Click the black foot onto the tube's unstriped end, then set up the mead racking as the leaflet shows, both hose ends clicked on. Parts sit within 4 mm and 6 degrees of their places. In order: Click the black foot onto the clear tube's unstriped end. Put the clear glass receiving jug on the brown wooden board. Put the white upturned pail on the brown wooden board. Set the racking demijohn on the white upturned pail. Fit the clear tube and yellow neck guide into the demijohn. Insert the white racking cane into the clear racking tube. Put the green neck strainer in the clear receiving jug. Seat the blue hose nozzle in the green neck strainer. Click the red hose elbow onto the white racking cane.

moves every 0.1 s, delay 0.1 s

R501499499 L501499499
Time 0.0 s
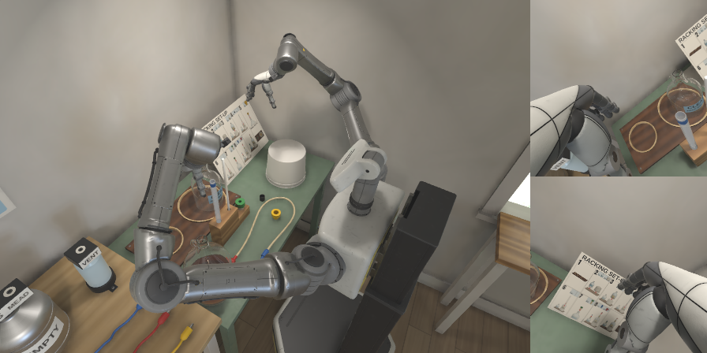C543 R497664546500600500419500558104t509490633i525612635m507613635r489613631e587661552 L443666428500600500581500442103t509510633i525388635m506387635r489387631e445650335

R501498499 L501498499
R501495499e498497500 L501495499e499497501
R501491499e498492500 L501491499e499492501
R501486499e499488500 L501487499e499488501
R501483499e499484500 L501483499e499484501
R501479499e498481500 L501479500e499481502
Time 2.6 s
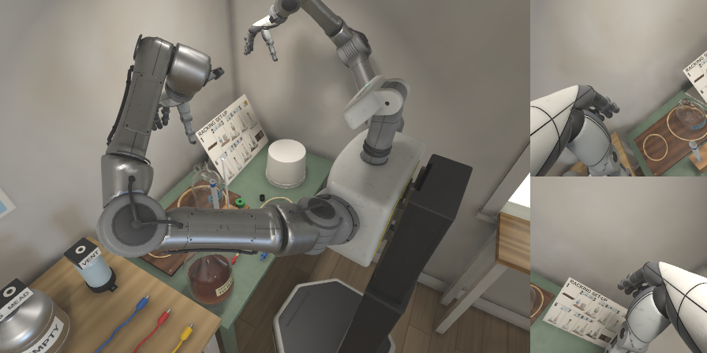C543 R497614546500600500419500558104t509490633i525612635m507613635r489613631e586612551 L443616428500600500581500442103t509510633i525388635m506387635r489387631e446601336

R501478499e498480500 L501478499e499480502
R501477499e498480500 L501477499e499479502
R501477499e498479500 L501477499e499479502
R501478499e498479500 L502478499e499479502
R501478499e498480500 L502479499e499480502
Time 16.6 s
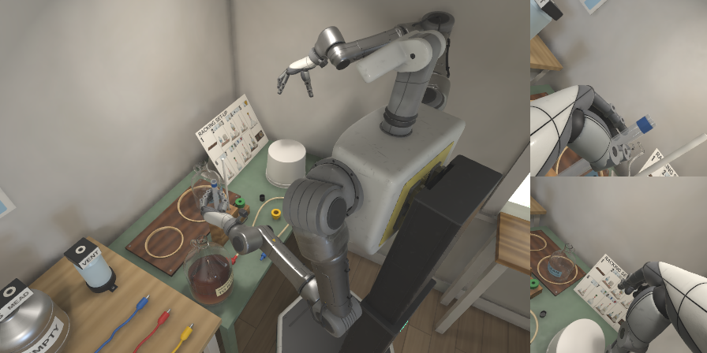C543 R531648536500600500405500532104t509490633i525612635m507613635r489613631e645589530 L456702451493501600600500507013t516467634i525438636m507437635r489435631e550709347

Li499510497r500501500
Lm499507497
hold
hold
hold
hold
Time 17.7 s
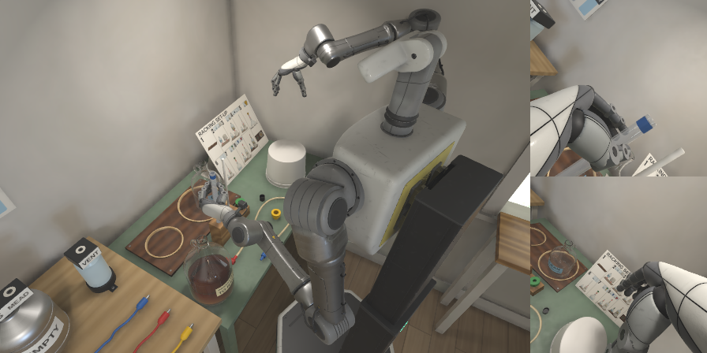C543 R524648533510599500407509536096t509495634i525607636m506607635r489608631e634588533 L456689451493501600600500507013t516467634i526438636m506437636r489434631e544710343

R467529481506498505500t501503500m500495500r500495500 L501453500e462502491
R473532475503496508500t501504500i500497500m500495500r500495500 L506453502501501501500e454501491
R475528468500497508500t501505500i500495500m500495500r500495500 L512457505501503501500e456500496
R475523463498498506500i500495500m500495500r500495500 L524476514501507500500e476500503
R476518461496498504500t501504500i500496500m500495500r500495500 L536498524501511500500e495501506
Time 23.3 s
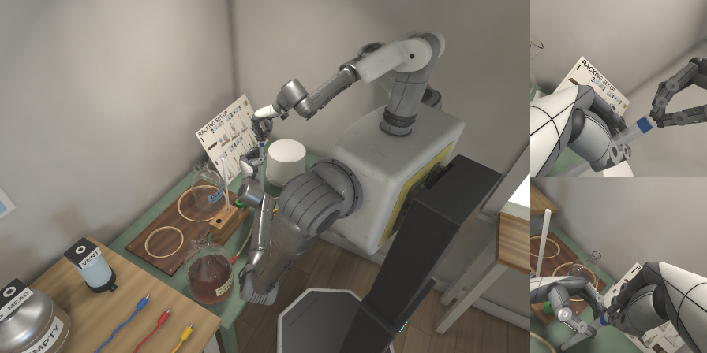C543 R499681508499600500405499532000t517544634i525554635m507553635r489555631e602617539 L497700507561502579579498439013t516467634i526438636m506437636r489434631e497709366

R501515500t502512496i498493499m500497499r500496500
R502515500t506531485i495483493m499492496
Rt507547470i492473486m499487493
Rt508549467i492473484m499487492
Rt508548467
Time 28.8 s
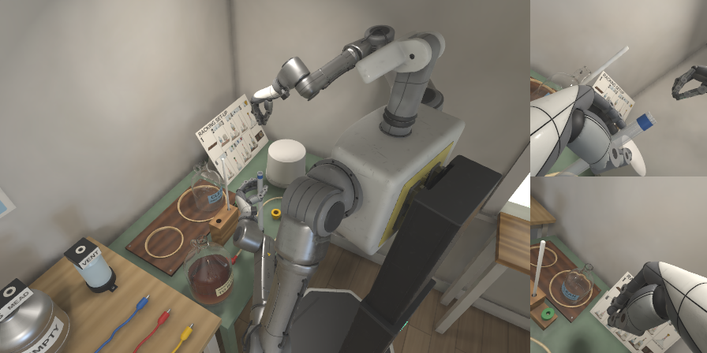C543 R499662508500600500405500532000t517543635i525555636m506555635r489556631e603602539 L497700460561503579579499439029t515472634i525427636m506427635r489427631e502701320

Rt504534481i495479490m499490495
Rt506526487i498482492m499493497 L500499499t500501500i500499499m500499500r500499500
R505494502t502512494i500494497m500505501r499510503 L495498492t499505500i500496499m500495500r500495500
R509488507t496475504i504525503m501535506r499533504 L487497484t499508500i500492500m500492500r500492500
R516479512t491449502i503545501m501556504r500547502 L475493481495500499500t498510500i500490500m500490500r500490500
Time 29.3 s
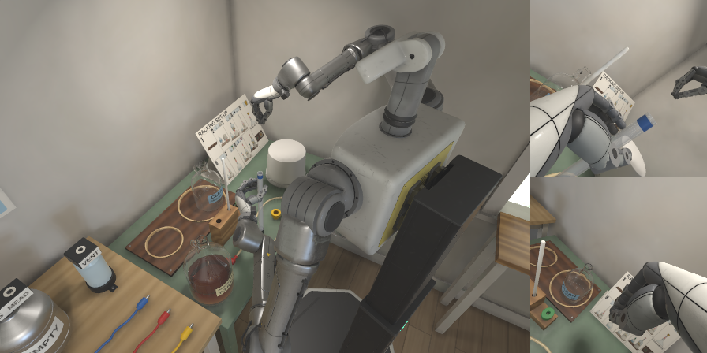C543 R499662508500600500405500532000t518549633i520558636m506551633r489558632e604602539 L496700459561503579579499439031t515473634i525425635m506425635r489425631e502701319

R522471516t491442500i502549499m500552500r500543497 L464486484490500497500t499509500i500491500m500491500r500491500
R524467520t494461496i500533495m500530496 L459479493485500497500e423454491
R524468521r500512497 L459477501482499497500e413442502
R520473517t499495499 L460476506481499497500e413431511
R515480512t500499500i500502499 L460476507481499497500e420422518
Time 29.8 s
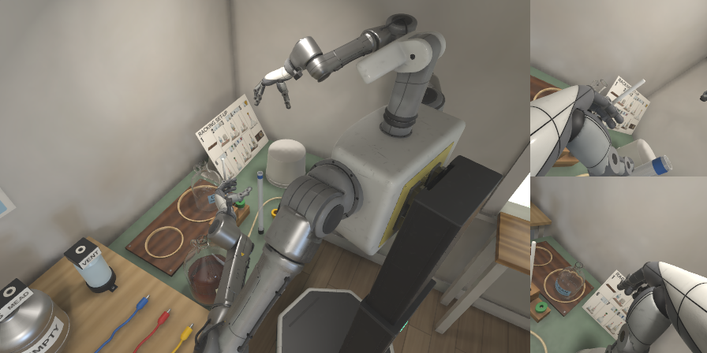C543 R510647517499600500405499532104t509490633i525611635m506612635r488611632e620592537 L477693454561516577579483441054t513484634i525414635m506413635r489413631e472681313

R510489506 L462476508481499497500e431417523
R505495502t500502500 L463478509480498498500e443416528
Ri500503499 L465480512480497500500e455422533
L468482515480496501500e466433536
L472485517481495502500e475448539
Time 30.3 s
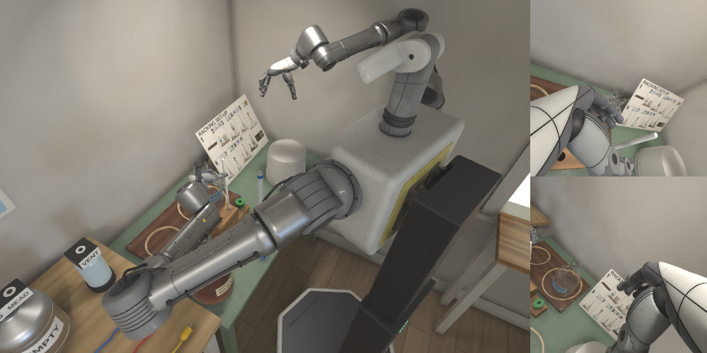C543 R514642521500600500405500532104t509490633i525609636m506613635r488613632e625588535 L457683459560538570579460454055t513485634i525414635m506413635r489413631e439640325

L476488520481494503500e480461542
L481491523481493504500e483472548
L485493525481493505500e486482551
L488496527482493506500
L491499529483493507500
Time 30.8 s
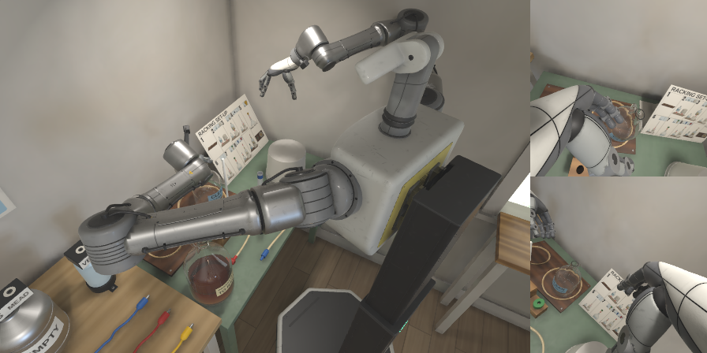C543 R514642521500600500405500532104t509490633i525610636m506613635r488613632e625589535 L443679469551562560585452479055t513485634i525414635m506413635r489413631e429621346

L494502529483492507500
L497504527483490507500
L498506525484490507500
L499509524485490507500
L499511523486489507500
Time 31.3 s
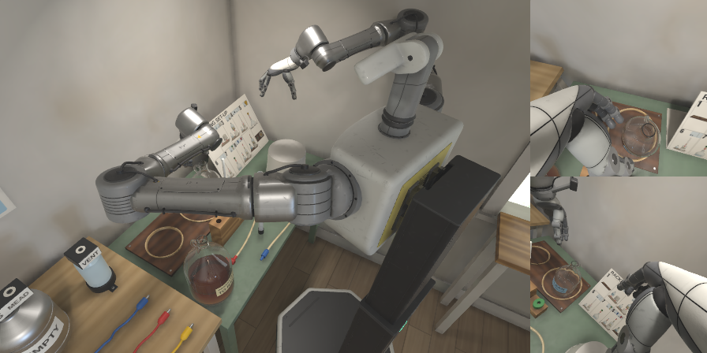C543 R514642521500600500405500532104t509490633i525610636m506613635r488613632e625589535 L438682482534583544591459507055t513485634i525414635m506413635r489413631e427619375

L500512522486488507500
L501514521486488507500
L502516520486488507500
L502517519486488507500e525505556
L503517519487487507500
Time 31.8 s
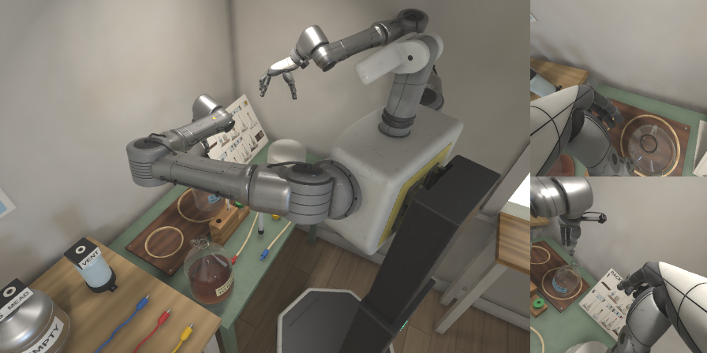C543 R514642521500600500405500532104t509490633i525610635m506613635r488613632e625589535 L437689493517595525590475535055t513485634i525414635m506413635r489413631e434621402

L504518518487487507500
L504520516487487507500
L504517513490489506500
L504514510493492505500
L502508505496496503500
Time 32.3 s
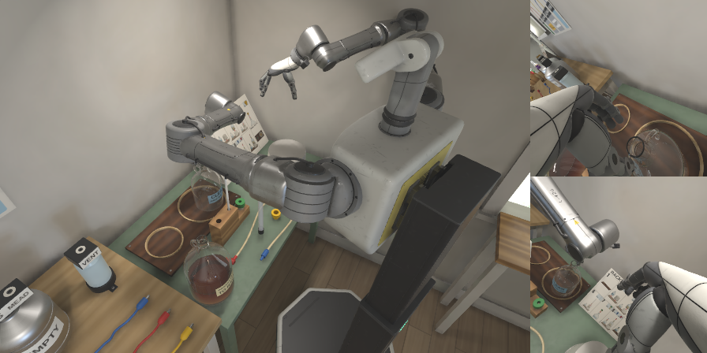C543 R514642521500600500405500532104t509490633i525611635m506613635r488613632e625588535 L437698501503600504581496558055t513485634i525414635m506413635r489413631e450625427

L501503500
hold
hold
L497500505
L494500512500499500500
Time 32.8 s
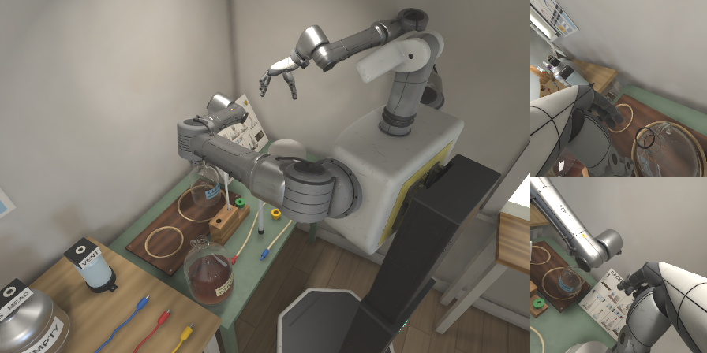C543 R514642521500600500405500532104t509490633i525611635m506613635r488613632e625588535 L437700502500600500579500561055t513485634i525414635m506413635r489413631e454627432

L493500515
L493499513
L495499507
hold
hold
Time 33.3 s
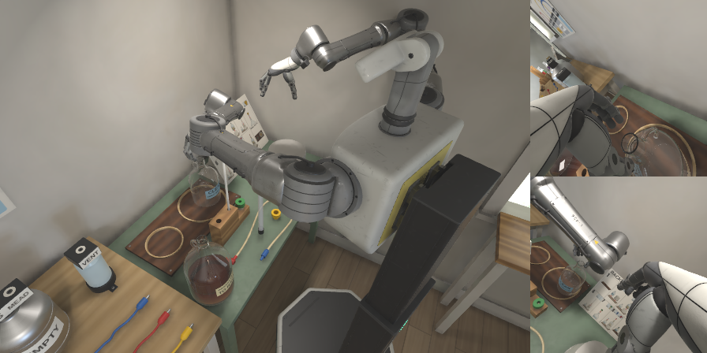C543 R514642522500600500405500533104t509490633i525611635m506613635r488613632e625588535 L434701509500600499578500562055t513485634i525414635m506413635r489413631e461629438

L500499498501500500500
L501501498t501496500i500501500m500501500r500502500
L501510498t501493500i500505500m500505500r500505500
L500520498
L500525498501500501500t501496500i500505500m500504500r500505500
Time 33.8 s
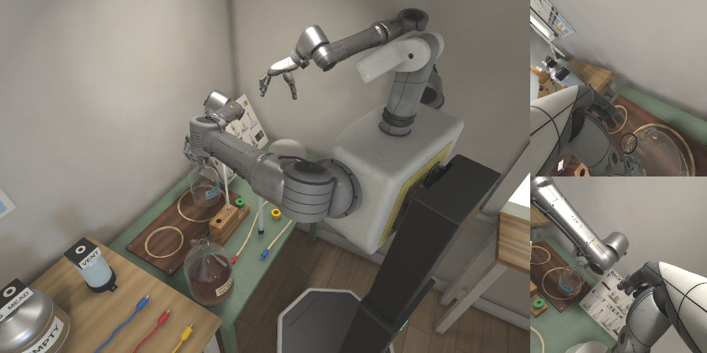C543 R514642521500600500405500532104t509490633i525611635m506613635r488613632e625588535 L434702509500600500578500562050t513481634i525415635m506415635r489415631e461630438

L499523498t501496500i500504500m500504500r500505500
L500514498i500504500m500504500r500505500
L500504497t501497500i500504500m500504500r500505500
Lt501496500i500504500m500504500r500504500
Li500504500m500504500r500505500
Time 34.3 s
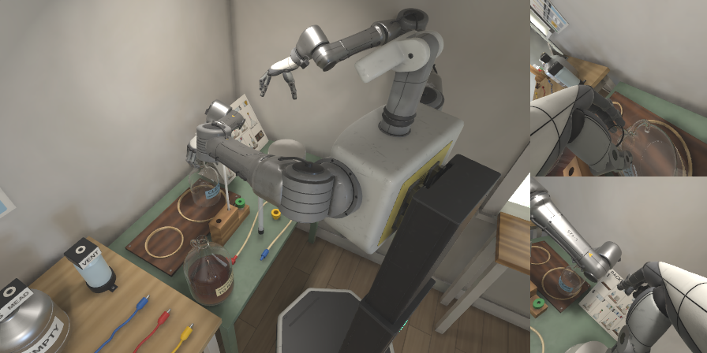C543 R514642521500600500405500532104t509490633i525611635m506613635r488613632e625588535 L433712509500600501578500562037t514475634i525422635m506422635r489423631e464636439

Lt501496500i500504500m500504500r500504500
Lt501496500i500504500m500499500r500504500
Lt500496499i500502500m500501500
Lt501485496i499508498m500505499
Lt502479493i499511496m500507498
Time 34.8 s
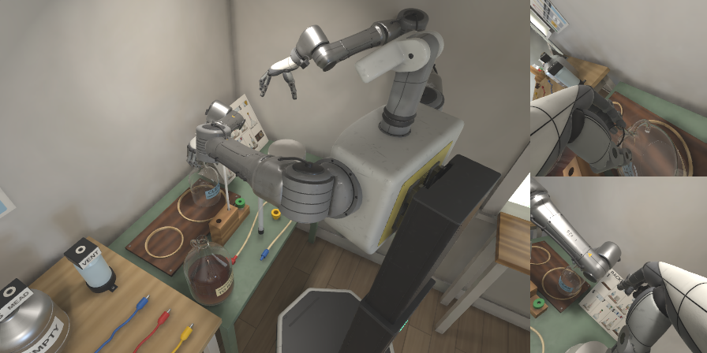C543 R514642521500600500405500532104t509490633i525611635m506613635r488613632e625588535 L433712509499600501578500562030t515472634i525426636m506424635r489430631e464636439

Lt501483495i499510497m500505498
Lt501481494i499511497m500506498
L500498498t501481494
Lt501481494
Lt501482494
Lt501482495
L500496498t501482495
L500494497t501482495e502495503
L499492496t501480494i499512497m500507498
L498488493t501477492i498514496m500508497
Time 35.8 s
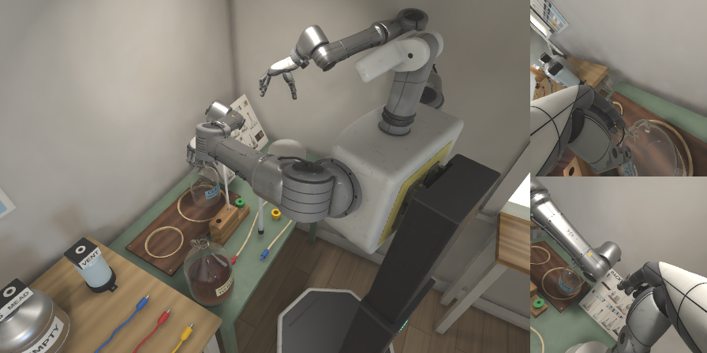C543 R514642521500600500405500532104t509490633i525611635m506613635r488613632e625588535 L433712509500600501578500562028t515470634i525426635m507424635r489430631e464635439

L496486489t502474491i498516495m500509497
L493486484t502473491i498517495m500510497
L489485478t502472490i498518494m499511496r500501500
L485487472t502472490m499512496r500502500
L482490467t502472490
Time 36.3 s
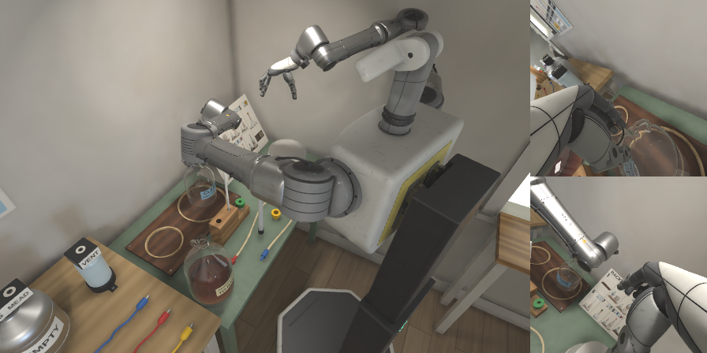C543 R514642521500600500405500532104t509490633i525611635m506613635r488613632e625588535 L429706502499600501578500562027t515469634i525426635m506424635r489430631e455631432

R500499498 L480494461t502472490i498518495e473494468
L477496457t502472490e473493465
L476497455t502472490e475494462
L475498454t502472490e478495463
L475498454500500500500t502472489e480494462
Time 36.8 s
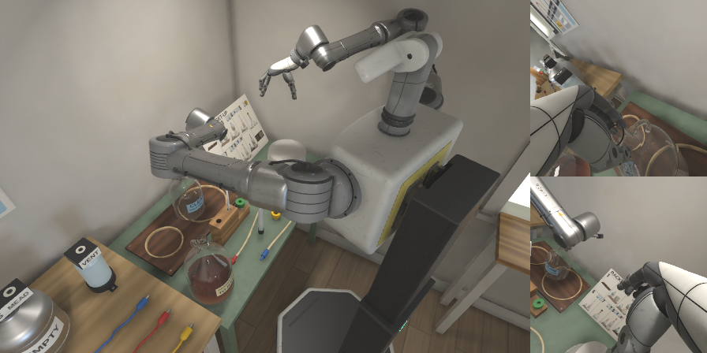C543 R514642521500600500405500532104t509490633i525611635m506613635r488613632e625588535 L417705481499600501578500562027t515469634i525427635m506425635r489432631e440627413

L476499454t502472489e482495461
L477498456t502472489e485496463
L478499459t502472490i498518494e489495467
L479499463t501472490e491495471
L482500467t501472490e493497475
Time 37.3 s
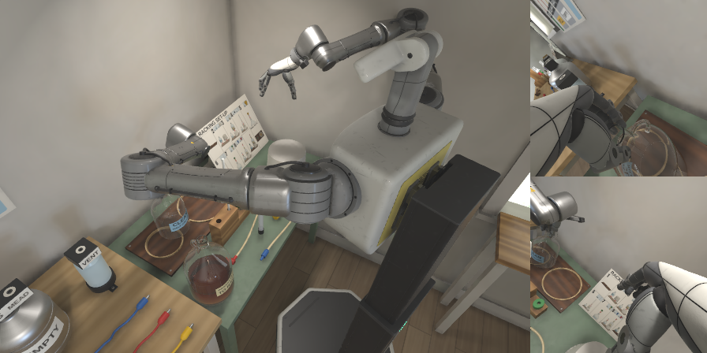C543 R514642521500600500405500532104t509490633i525611635m506613635r488613632e625588535 L404706458499600501579500562027t515469634i525427635m506425635r489432631e431624392

L487501473t501472490e496500480
L490499479t501472490e497498487
L494500485t501472490e499499491
L496500490t501472490e499503495
L498497495t501472490
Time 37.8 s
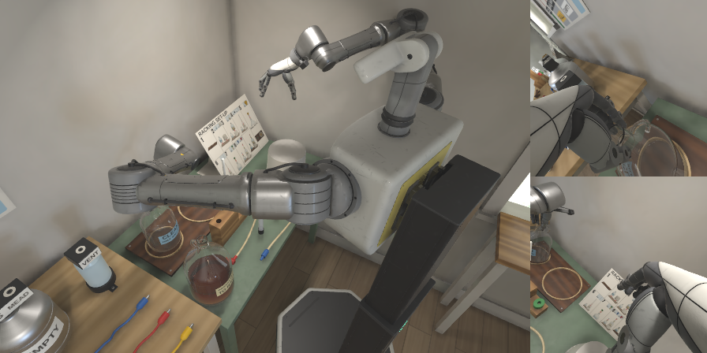C543 R513642521500600500405500532104t509490633i525611635m506613635r488613632e625588535 L398708447499600501579500562027t515469634i525427635m506425635r489432631e428623380

L501500497t501472490
L500496499t501472490
Lt501472490
Lt501472490m501511496
Lt501472490
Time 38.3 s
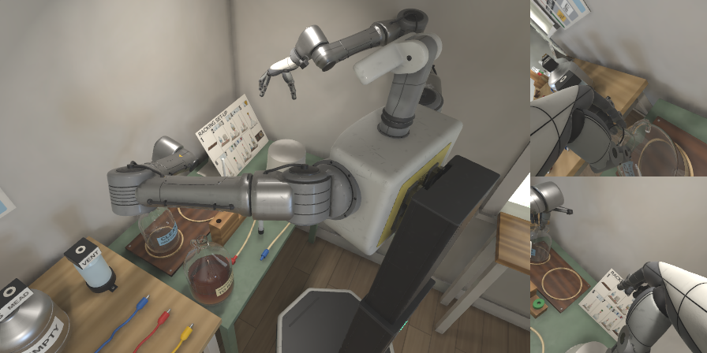C543 R513642521500600500405500532104t509490633i525611635m506613635r488613632e625589535 L397709446499600501578500562027t515469634i525427635m506425635r489432631e428623379

Lt501472490
Lt501472490
L502496500t501472490
L503495501t501472490
Lt501472490
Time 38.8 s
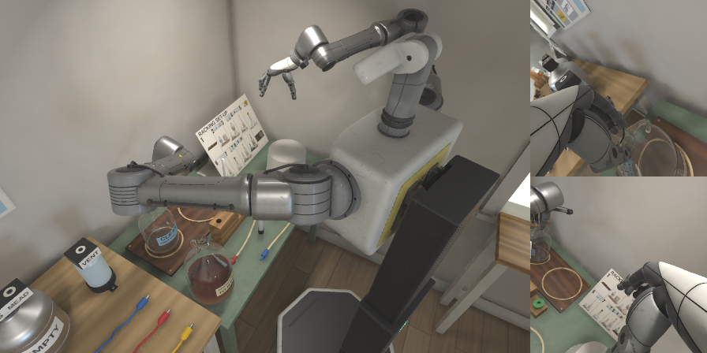C543 R513642521500600500405500532104t509490633i525611635m506613635r488613632e625589535 L397709446499600501578500562027t515469634i525427635m507425635r489432631e428623379

Lt501472490
Lt501472490
Lt501472490
L501497499t501472490
L501497498t501472490
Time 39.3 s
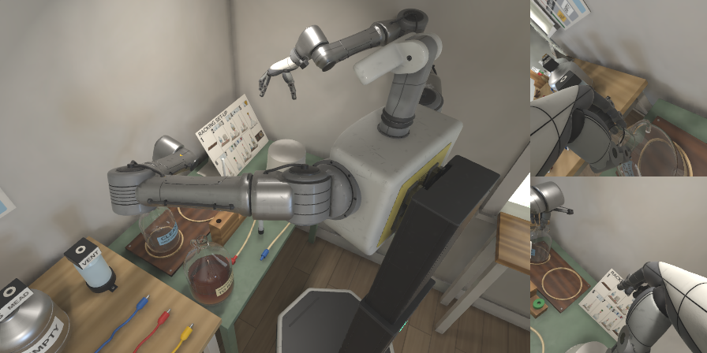C543 R513642521500600500405500532104t509490633i525611635m506613635r488613632e625589535 L398708446499600501578500562027t515469634i525427635m507425635r489432631e428623379

L501498497t501472490
L501499497t501472490
L501500498t501472490
L500500498t501472490
L500501498t501472490
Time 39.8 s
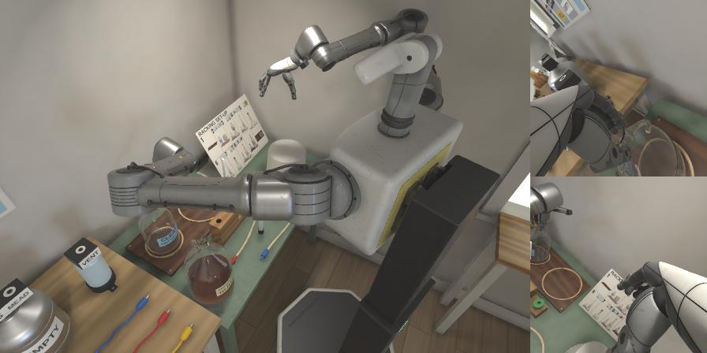C543 R513642521500600500405500532104t509490633i525611635m506613635r488613632e625589535 L397710445499600501578500562027t515469634i525427635m507425635r489432631e428624379

L501501499t501472490
L502501499t501472490e501501506
L502500499t501472490e501500505
Lt501472490e501502503
Lt501472490
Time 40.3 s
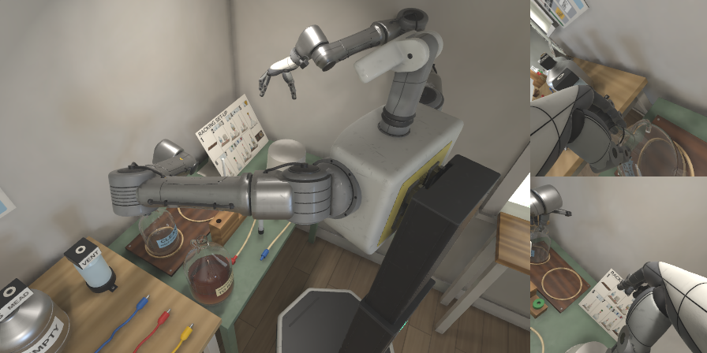C543 R514642521500600500405500532104t509490633i525611635m506613635r488613632e625588535 L397712445499600501578500562027t515469634i525427635m507425635r489432631e428624379

Lt501472490
Lt501472490
Lt501472490
Lt501472490
L501496499t501472490
L501495499t502472490
L501493499t502472490
L502492500t502472490
L502491500t502472490
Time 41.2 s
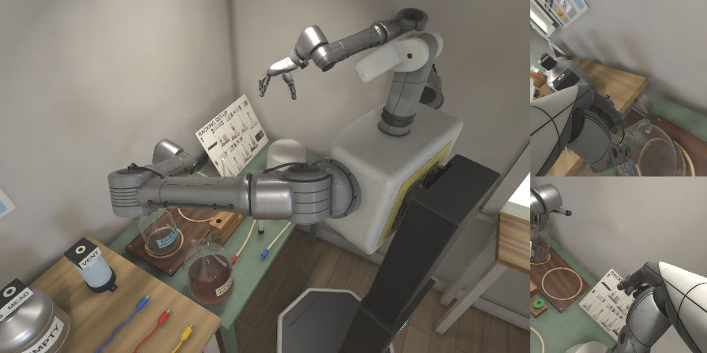C543 R513642521500600500405500532104t509490633i525611635m506613635r488613632e625588535 L397711445499600501578500562027t515469634i525427635m507425635r489432631e428625379

L502492500t502472490
Lt502472490
L502497499t502472490
L502499499t502472490
L502501499t502472490
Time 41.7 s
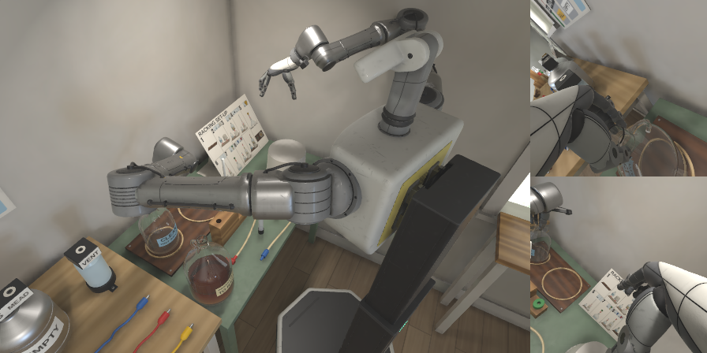C543 R514642521500600500405500532104t509490633i525611635m506613635r488613632e625588535 L398710445499600501578500562027t515469634i525427635m507425635r489432631e428624378

L502501500t502472490
L502501500t502472490
L502500499t502472490
L501499499t502472490
Lt502472490
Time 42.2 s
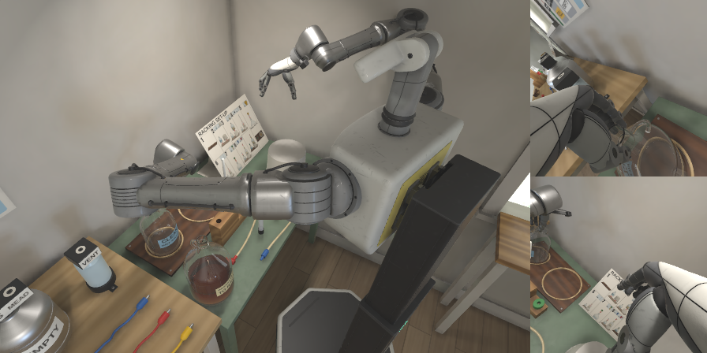C543 R514642521500600500405500532104t509490633i525611635m506613635r488613632e625588535 L398712445499600501578500562027t515469634i525427635m507425635r489432631e428625379

L501498499t502472490
Lt502472490
Lt502472490
Lt502472490
L501496499t502472490
L501495499t502472490
L501493500t502472490
L501491500t502472490
L501491500t502472490e500495504
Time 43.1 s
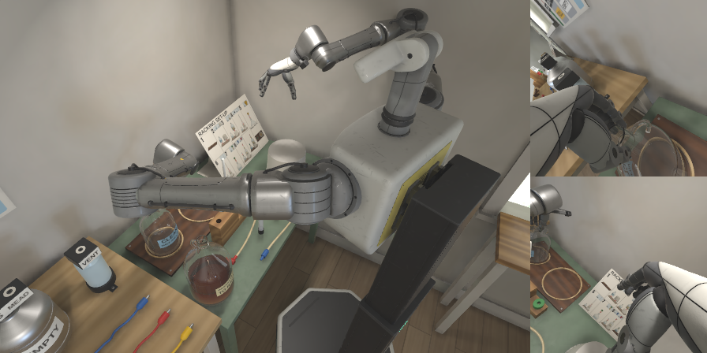C543 R513642521500600500405500532104t509490633i525611635m506613635r488613632e625588535 L398711445499600501578500562027t515469634i525427635m507425635r489432631e428625379

L501492500t502472490e500496505
Lt502472490e500499505
L500497500t502472490
L500499500t502472490
L501501500t502472490
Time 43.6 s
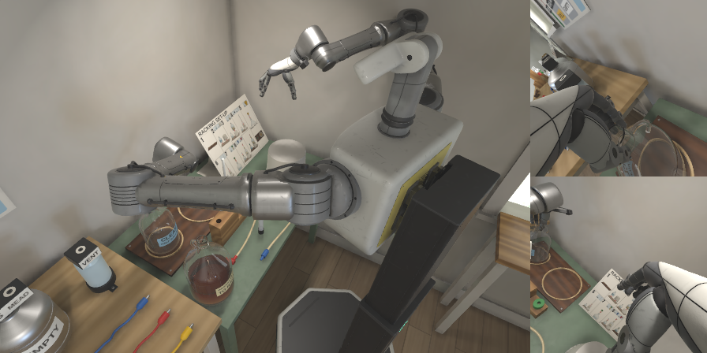C543 R514642521500600500405500532104t509490633i525611635m506613635r488613632e625589535 L397710445499600501578500562027t515469634i525427635m507425635r489432631e428624379

L501501499t502472490
L502501499t502472490
L502500500t502472490
Lt502472490
L501499499t502472490
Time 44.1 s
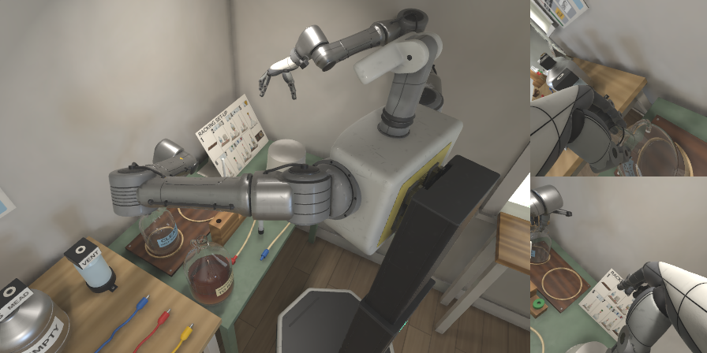C543 R514642521500600500405500532104t509490633i525611635m506613635r488613632e625589535 L397712446499600501578500562027t515469634i525427635m507425635r489432631e428625379

Lt502472490
L501499498t502472490
Lt502472490
Lt502472490
L501497499t502472490
L501496499t502472490
L501494500t502472490
L501492500t503472490m499512496
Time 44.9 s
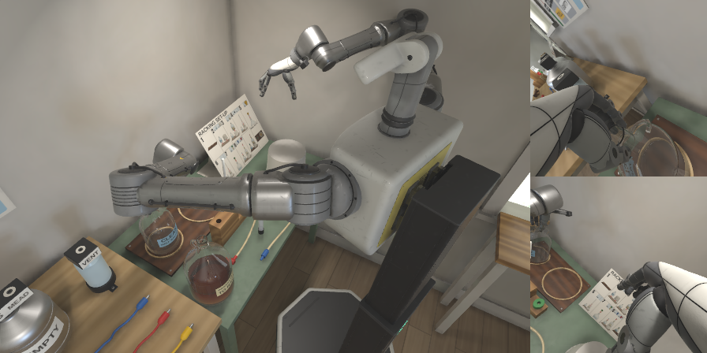C543 R514642521500600500405500532104t509490633i525611635m506613635r488613632e625589535 L397711446499600501578500562027t515469634i525427635m507425635r489432631e428625379

L501490499t503472490
L502490499t503472490
L502492499t503472490
L502494499t503472490
L502497499t503472490
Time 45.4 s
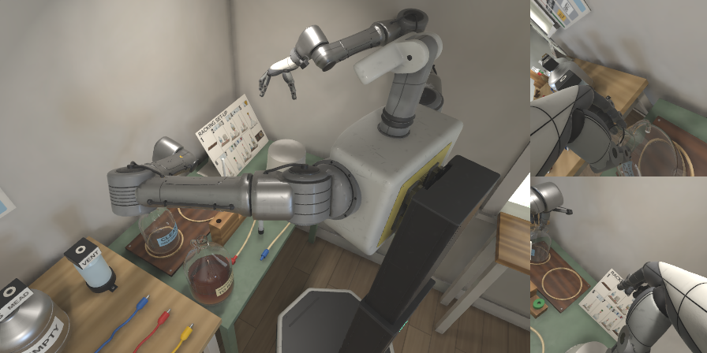C543 R514642521500600500405500532104t509490633i525611635m506613635r488613632e625589535 L397709445499600501578500562027t515469634i525427635m507425635r489432631e428623379

L502499498t503472490
L502501498t503472490i497518494
L501501499t503472490
L501501499t503472490
L502501499t502472490
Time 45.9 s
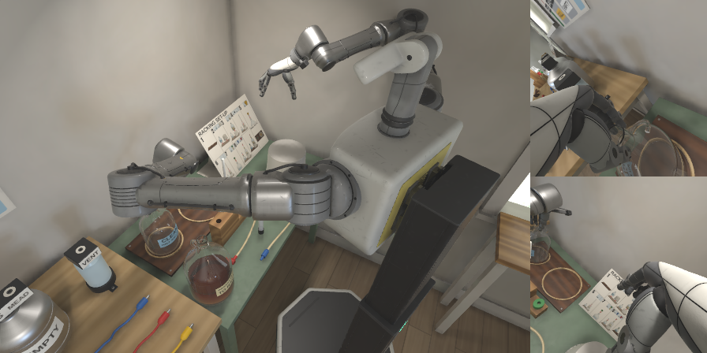C543 R513642521500600500405500532104t509490633i525611635m506613635r488613632e625589535 L398711445499600501578500562027t515470634i524427635m507425635r489432631e428624379

L502500499t502472490
L502499500t502472490
Lt502472490
L501498499t502472490
Lt502472490
Lt502472490
L502500499t501486496i499509498m500506498
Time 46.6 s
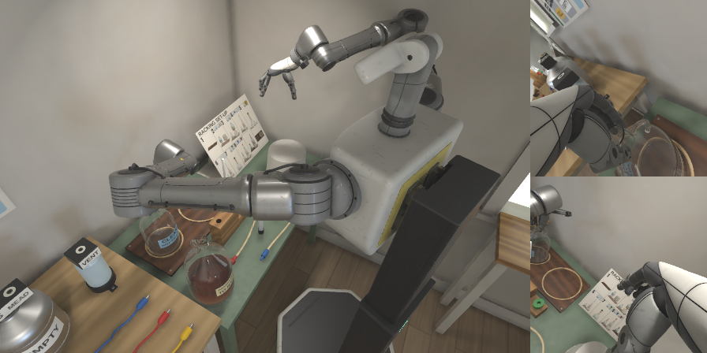C543 R514642521500600500405500532104t509490633i525611635m506613635r488613632e625589535 L398712445499600501578500562027t515470634i524427635m507425635r489432631e428625379

L502500500t500499500i500500501m500501500
L502499501t500501500i500499500m500499500r500499500
L502499501499500500500
Li500500499m500499500r500498500
Lt500501500i500500499r500498500
Lt499505500i500496500m500496500r500494500
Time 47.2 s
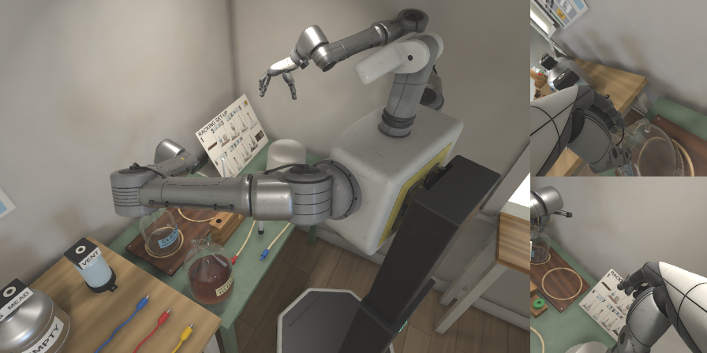C543 R514642521500600500405500532104t509490633i525611635m506613635r488613632e625589535 L398712446499600500578501562031t515471634i525425635m507423636r489431631e428626380

Lt499509500i500492500m500493499r500489500
Lt499507500m500493499
L501499499i500497500m500498500r500494500
R499504499499501501500 L502494500t500502500i500499500m500499500r500497500e501495502
R496514500499503503500 L503484501500501501500t499505500i500497500m500497500r500494500e500489501
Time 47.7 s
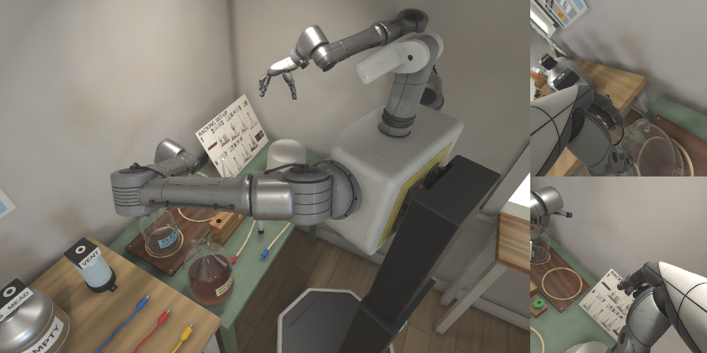C543 R514642521500600500405500532104t509490633i525611635m506613635r488613632e625589535 L398712446499600500578500562047t514479634i525417635m507415635r489419631e428626380

R491527501498506506500 L509477510501504500500t499508500i500493500m500493500r500492500
R488541501497509508500 L520477523501510499500t498510500i500490500m500490500r500490500
R487548502496511510500 L528480534501514499500t498511500i500489500m500489500r500489500
R487552502496512512500 L533486540500516499500t498511500i500489500m500489500r500489500e505495526
R490551502497513513500 L534489541501517498500t498511500i500489500m500490500r500489500e506496529
